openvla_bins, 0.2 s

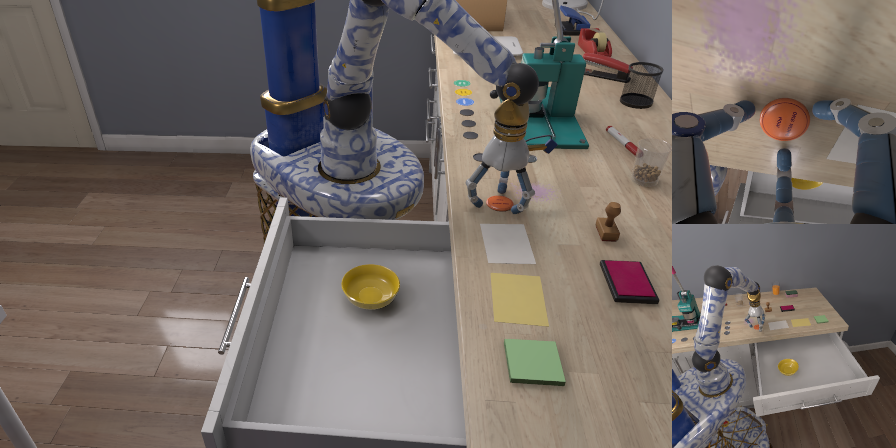R 337 -50 1183, 4 81 59, -37 56 -74, 67, tips 0 -42 144, 36 21 143, -36 21 143. Camera 837, -4 -80 -59

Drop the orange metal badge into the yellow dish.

129 134 133 128 128 128 102 128 131 125 126 127 125 130 127 125
